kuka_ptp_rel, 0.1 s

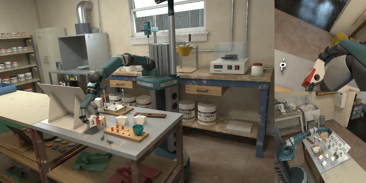R joints -25 69 36 41 25, 766 360 915, -12 23 -97, 99 9 -10, 52, tips 14 12 124, 24 78 126, 7 79 125. Torso joints 612. Base. Camera 1182 1421 1346, -55 -79 -26, -81 59 -8

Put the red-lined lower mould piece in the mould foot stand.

PTP_REL {A1 -0.32, A2 -3.83, A3 5.72, A4 -3.05, A5 -0.13}
GRIP(37.7)
